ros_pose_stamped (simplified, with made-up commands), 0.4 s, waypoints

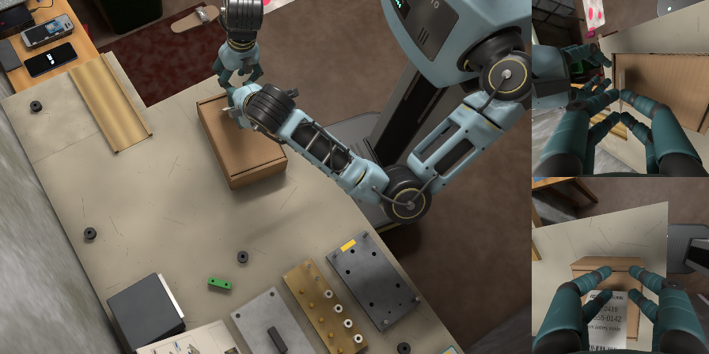R 466 -99 115, 7 1 -100, -100 -2 -7, 22, tips 18 -19 131, 19 19 131, -19 19 131, -19 -19 131. L 493 -2 170, 2 -57 -82, -2 82 -57, 0, tips 18 6 131, 19 -8 131, -19 -7 131, -19 7 131. Base. Camera 704 522 1114, -19 -34 -92, -92 38 5
right_pose: {position: {x: 0.4664, y: -0.0985, z: 0.1145}, orientation: {x: -0.714, y: 0.699, z: -0.024, w: 0.028}}
right_gripper: {position: 0.0219}
right_thumb: {thumb_x: 0.0182, thumb_y: -0.0191, thumb_z: 0.1313}
right_index: {index_x: 0.0186, index_y: 0.0190, index_z: 0.1314}
right_middle: {middle_x: -0.0186, middle_y: 0.0191, middle_z: 0.1313}
right_ring: {ring_x: -0.0186, ring_y: -0.0193, ring_z: 0.1314}
left_pose: {position: {x: 0.4926, y: -0.0023, z: 0.1705}, orientation: {x: -0.011, y: 0.953, z: -0.301, w: 0.005}}
left_gripper: {position: 0.0000}
left_thumb: {thumb_x: 0.0185, thumb_y: 0.0060, thumb_z: 0.1308}
left_index: {index_x: 0.0186, index_y: -0.0078, index_z: 0.1308}
left_middle: {middle_x: -0.0186, middle_y: -0.0068, middle_z: 0.1311}
left_ring: {ring_x: -0.0186, ring_y: 0.0068, ring_z: 0.1310}
base: {forward: 0.0000, left: 0.0000, turn_left: 0.000}

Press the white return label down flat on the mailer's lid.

right_pose: {position: {x: 0.4665, y: -0.0987, z: 0.1144}, orientation: {x: -0.714, y: 0.699, z: -0.023, w: 0.028}}
right_index: {index_x: 0.0186, index_y: 0.0191, index_z: 0.1313}
right_ring: {ring_x: -0.0186, ring_y: -0.0202, ring_z: 0.1314}
left_pose: {position: {x: 0.4913, y: 0.0073, z: 0.1520}, orientation: {x: -0.012, y: 0.953, z: -0.302, w: 0.005}}
left_thumb: {thumb_x: 0.0184, thumb_y: 0.0051, thumb_z: 0.1308}
left_index: {index_x: 0.0186, index_y: -0.0052, index_z: 0.1298}
left_middle: {middle_x: -0.0186, middle_y: -0.0027, middle_z: 0.1293}
left_ring: {ring_x: -0.0186, ring_y: 0.0042, ring_z: 0.1299}
